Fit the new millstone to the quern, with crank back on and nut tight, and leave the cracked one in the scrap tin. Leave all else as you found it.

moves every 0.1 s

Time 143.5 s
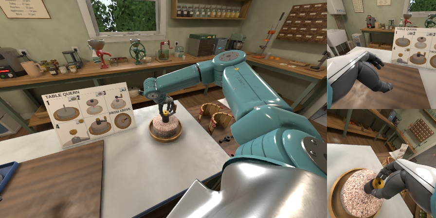C538 R503600373500600500559500581042t515518625i524574625m506575625e556529343 L384587273535577554584500446058t515490625i524417626m506417625e388550160 E458538

R500500500500446500500
R500500499500445501500e555518485
R501500500500445501500
R501500501500446500500
R500499501500450500500
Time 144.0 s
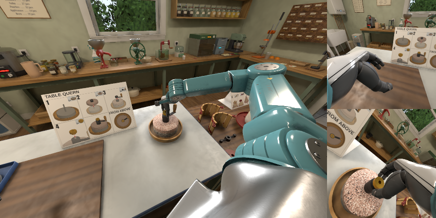C538 R503600372500600500473500596042t515518625i524575625m506575625e582536335 L385587272534577554584500446058t515490625i524417626m506417625e388549160 E458538

R501500501499454501500
R501500501499457501500
R500500502499460501500
R500500502500462501500
R500500501500462500500
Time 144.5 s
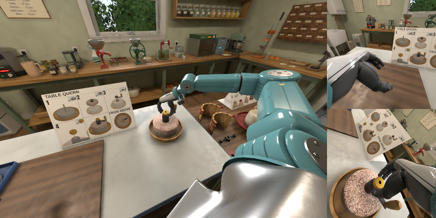C538 R503600373500600500409500541042t515518625i524575625m506575625e588539332 L384587272534577554584500446058t515490625i524417626m506417625e388550160 E458538

R500500501500460500500
R500500501500459500500
R499500500500454501500
R499500499500448500500
R499500500500445500500
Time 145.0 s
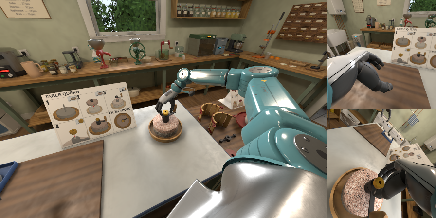C538 R503600373500600500408500462042t515518625i524575625m506575625e576538339 L384587272534577554584500446058t515490625i524417626m506417625e388550160 E458538

R499500500500444500500
R500500500500444500500
R500500499500445499500
R500500499500445499500e444499505
R500500500501445499500
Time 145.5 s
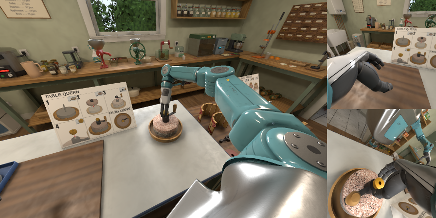C538 R503600372499600499483499401042t515518625i524575625m506575625e547540345 L385587272534577554584500446058t515490625i524417626m506417625e388550160 E458538

R500499501501452499500
R501500500501462498500
R501500501501478498500
R501500501501491499500
hold
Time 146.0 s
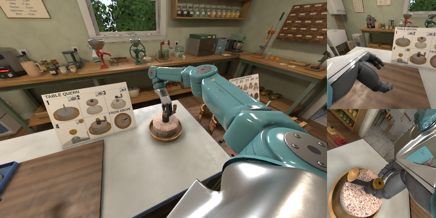C538 R503600373499600500539500408042t515518625i524575625m506575625e536540345 L384587272534577554584500446058t515490625i524417626m506417625e388550160 E458538

R500500500
Rt500504500i500498500m500498500
Rt500507500i500495500m500495500
Rt500507500i500495500
Rt500506500i500495500m500495500
